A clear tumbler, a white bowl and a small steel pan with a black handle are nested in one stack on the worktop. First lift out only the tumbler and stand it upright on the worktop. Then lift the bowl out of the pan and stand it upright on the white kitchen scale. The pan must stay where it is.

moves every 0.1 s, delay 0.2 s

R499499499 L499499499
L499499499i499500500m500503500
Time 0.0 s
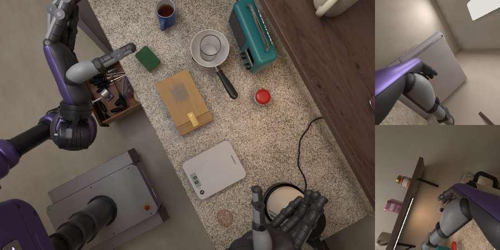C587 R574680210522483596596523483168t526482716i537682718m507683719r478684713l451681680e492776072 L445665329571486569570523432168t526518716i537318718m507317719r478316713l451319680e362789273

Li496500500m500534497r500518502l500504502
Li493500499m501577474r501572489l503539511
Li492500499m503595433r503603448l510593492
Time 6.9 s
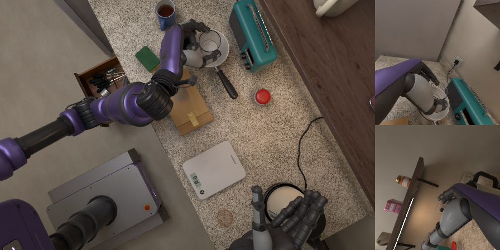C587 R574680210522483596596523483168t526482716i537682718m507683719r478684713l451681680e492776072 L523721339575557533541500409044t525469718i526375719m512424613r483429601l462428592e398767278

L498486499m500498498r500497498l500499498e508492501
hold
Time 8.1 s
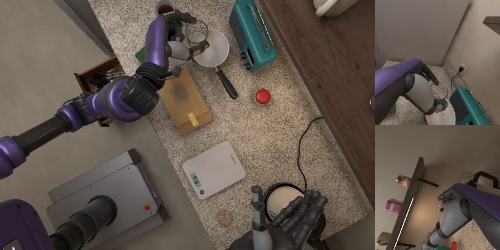C587 R574680210521483596596523483168t526482716i537682718m507683719r478684713l451681680e492776072 L506716346573556538546500411045t525469718i526375719m512421609r482425598l461427589e391768283

L449498520500494501500e477506511
L448499520500494501500e477505510
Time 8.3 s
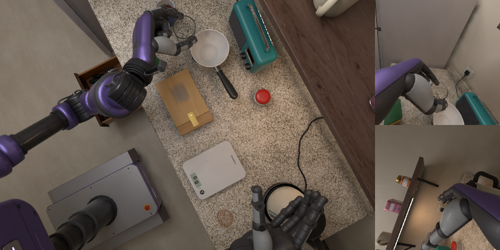C587 R574680210521483596596523483168t526482716i537682718m507683719r478684713l451681680e493776072 L492716351572556541549500413045t525469718i526375719m512421609r482425598l461427589e384771286

L447499520500494501500e477505510
L447499520499494501500e477505510
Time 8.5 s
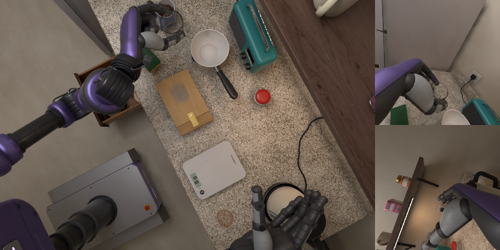C587 R574680210521483596596523483168t526482716i537682718m507683719r478684713l451681680e492776072 L484715354571556543551500414045t525469718i526375719m512421609r482425598l461427589e378772288

L448500520499493501500e476504509
L450506519500493501500e473507505
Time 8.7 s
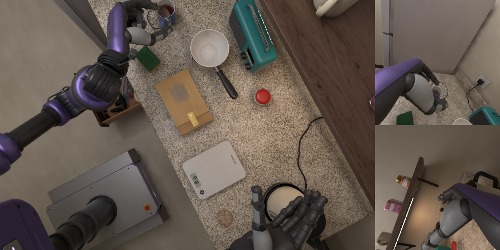C587 R574680210521483596596523483168t526482716i537682718m507683719r478684713l451681680e493776072 L472716359570556545554500416045t525469718i526375719m512421609r482425598l461427589e371774291

L452515518500494501500e468513500
L461530515500495501500e465519492
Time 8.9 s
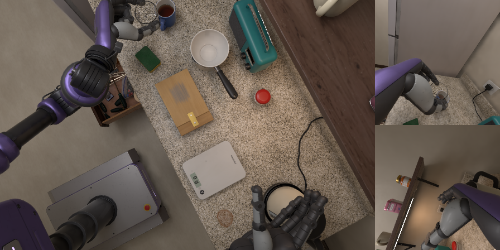C587 R574680210521483596596523483168t526482716i537682718m507683719r478684713l451681680e492776072 L462716363568556547557500418045t525469718i526375719m512421609r482425598l461427589e364776292

L472541511e463522485
L485544505e469522481
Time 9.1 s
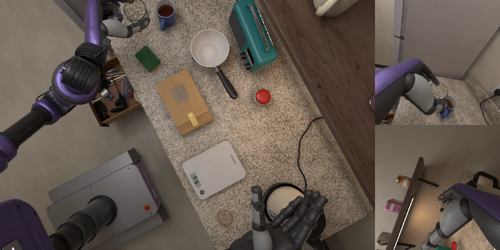C587 R573680210521483596596523483168t526482716i537682718m507683719r478684713l451681680e492776072 L452725367567557549559500419045t525469718i526375719m512421609r482425598l461427589e355780291

L493541502e478518481
L497535500e487513483
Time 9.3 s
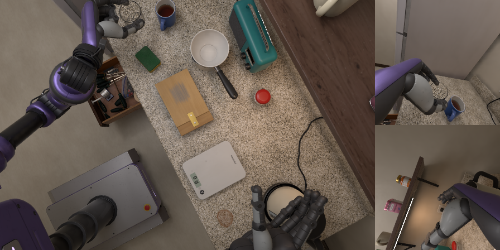C587 R573680210521483596596523483168t526482716i537682718m507683719r478684713l451681680e493776072 L449734368567556549559500420045t525469718i526375719m512421609r482425598l461427589e346785287

L499529499e493509487
L499519499
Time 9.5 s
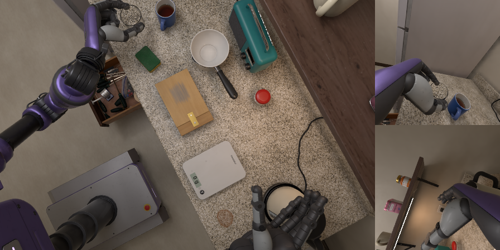C587 R574680210522483596596523483168t526482716i537682718m507683719r478684713l451681680e493776072 L449740368566556550560500420045t525469718i526375719m512421609r482425598l461427589e341789283

L498512499
L498504499
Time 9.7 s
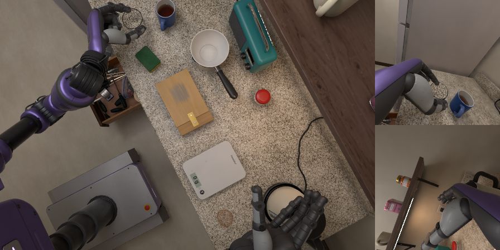C587 R574680210522483596596523483168t526482716i537682718m507683719r478684713l451681680e493776072 L449745368566556550561500420045t525469718i526375719m512421609r482425598l461427589e339790280

hold
hold
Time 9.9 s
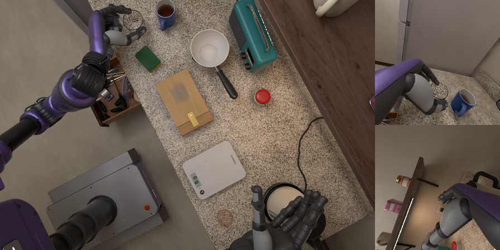C587 R574680210522483596596523483168t526482716i537682718m507683719r478684713l451681680e493776072 L449746368566556550561501421045t526469718i526375719m512421609r482425598l461427589e338791279

hold
Lt502477496i503522495
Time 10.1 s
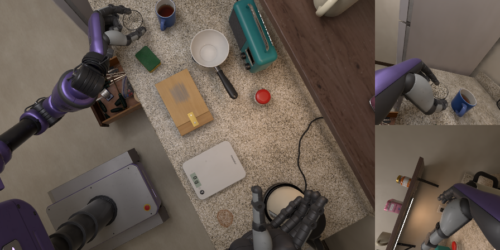C587 R574680210522483596596523483168t526482716i537682718m507683719r478684713l451681680e492776072 L449746368565557550561500421045t526469718i526375719m512421609r482425598l461427589e338791280

Lt501492499i501508499
L499499500t500501500i500499500l500500501
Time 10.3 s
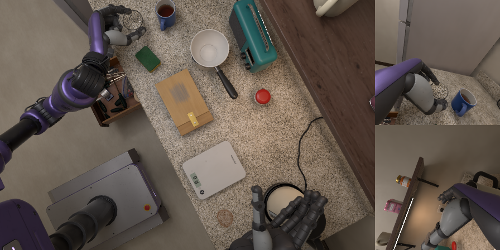C587 R574680210522483596596523483168t526482716i537682718m507683719r478684713l451681680e492776072 L449746368565557550561500421045t526469718i526375719m512421609r482425598l461427589e338791280

L499497499t500502500i500498500l500500501
L498491498t500503500i500497500l501500500
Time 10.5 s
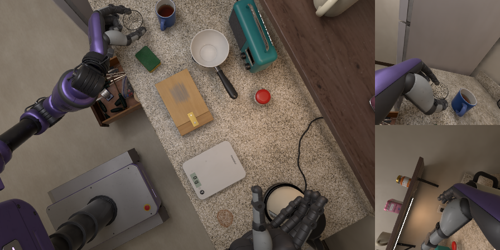C587 R574680210522483596596523483168t526482716i537682718m507683719r478684713l451681680e492776072 L449746368565557550561500421047t527470718i526373719m512421609r482425598l461427589e338791280

L496484497t500504500i500497500l501500500
L495475495t500509500i500488500m500502509r501504505l501503506e517490511
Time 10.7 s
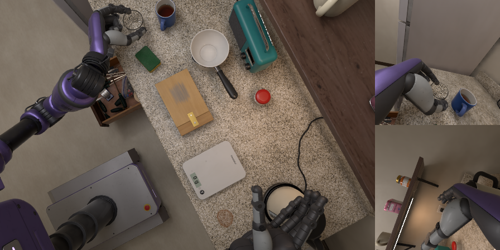C587 R574680210522483596596523483168t526482716i537682718m507683719r478684713l451681680e493776072 L449745368565557550561500421050t527472718i526371719m512421609r482425598l461427589e339791280

L496468492t500517499i500477499m500504513r500502505l500502506e522487515
L506464487499502501500t500520500i500472500m499502515r500503511l502503510e532483517
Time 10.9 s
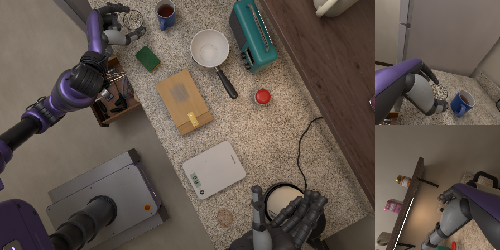C587 R574680210522483596596523483168t526482716i537682718m507683719r478684713l451681680e492776072 L448741367565557550561500421055t527475718i526368719m512422611r482425599l461428590e341789282

L518464483499505503500t500522500i500475500m499500510r500501507l501500506e540480517
L532474482498508504500t500517501i500478500m499499507l501500505e541480515
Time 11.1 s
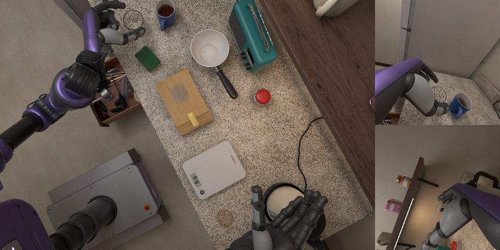C587 R573680210522483596596523483168t526482716i537682718m507683719r478684713l451681680e492776072 L450731364566557549559500420081t527492717i526344719m511424624r483428607l462430598e346786285

L541486482498512505500t500523499i500479499m500500504r500500504l501500503
L546495483498513505500i500485498m500500503l501500503
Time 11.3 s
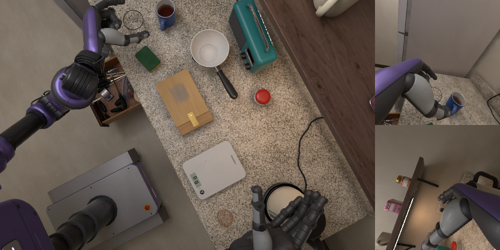C587 R574680210522483596596523482168t526482716i537682718m507683719r478684713l451681680e492776072 L455727361566560546556501417097t526501718i526334719m511424627r483428609l462430600e354782289

L547498483498514505500t500511498i500492498r500500504l501501502
L547498482498514505500r500500503l501501502e528488502
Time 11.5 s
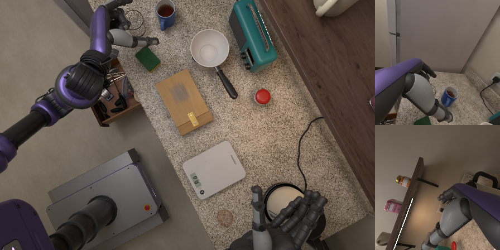C587 R574680210522483596596523482168t526482716i537682718m507683719r478684713l451681680e492776072 L465727357567564539549502413118t526516717i526320718m511424629r483428611l462430602e361779290

L546498483498514504500r500501503e526487502
L547499483498514504500l501501501e527487500
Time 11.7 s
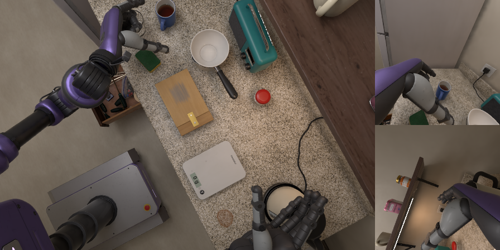C587 R574680210522483596596523482168t526482716i537682718m507683719r478684713l451681680e492776073 L475727353567567531540503408121t526518716i526318717m511424630r483429613l463431603e367776291

L547499483498514504500e528487499
L545499483498514504500e527487499
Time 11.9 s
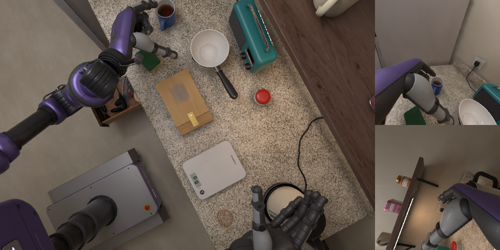C587 R574680210522483596596523482168t526482716i537682718m507683719r478684713l451681680e492776073 L485727349567571524531502405122t526518716i526318717m511424630r483429615l463431604e372773292

L542499484498513503500e525487498
L537499486498511502500e522488497
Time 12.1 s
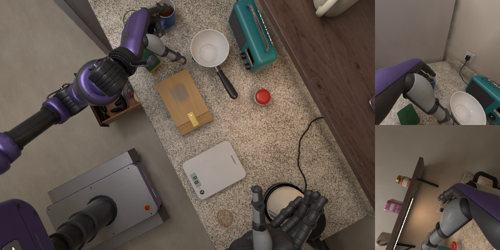C587 R574680210522483596596523482168t526482716i537682718m507683719r478684713l451681680e492776073 L495728345565574516522502402122t526518716i526318717m511424630r483429615l463432604e378769292

L532499488499509502500
L525499490499507501500
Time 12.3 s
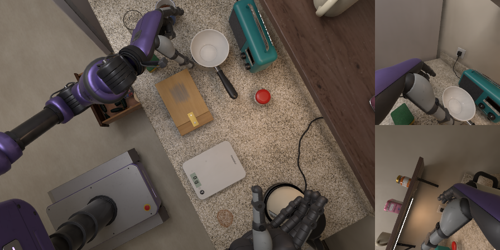C587 R574680210522483596596523482168t526482716i537682718m507683719r478684713l451681680e492776073 L505728341564577508513500401122t526518716i526318717m511424630r483429615l463432604e383766292

L519499492499506500500
L510499495
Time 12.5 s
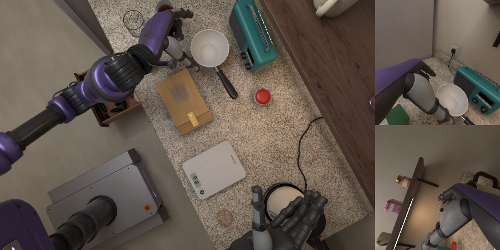C587 R574680210522483596596523482168t526482716i537682718m507683719r478684713l451681680e492776072 L509728340562578506509500400122t526518716i526318717m511424630r483429615l463432604e387763292

hold
hold
